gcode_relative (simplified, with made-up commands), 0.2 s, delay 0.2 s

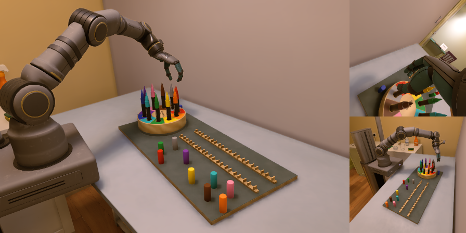R 584 168 179, 15 -1 -99, 34 -94 6, 33, tips 13 17 104, 17 62 105, 4 62 105. Base. Camera 63 -745 474, 44 80 -40, 86 -51 -7

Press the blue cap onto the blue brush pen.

G91 G1 X3.7 Y-0.4 Z-31.0 A0.1 B0.9 C0.3 S33.0
